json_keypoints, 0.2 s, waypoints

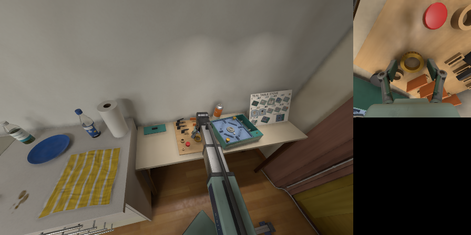R 503 523 27, 0 -1 -100, -23 97 -1, 71. Base. Camera 10 230 789, 48 53 -70, 74 -67 0
{"arm": {"points": [502.7, 523.7, 146.9, 513.6, 478.2, 27.3, 492.7, 567.2, 26.5]}, "base": [0.0, 0.0, 0.000]}

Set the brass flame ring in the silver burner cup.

{"arm": {"points": [502.8, 523.6, 147.3, 509.1, 497.5, 27.6, 497.3, 547.6, 27.1]}, "base": [-0.2, 0.1, 0.000]}
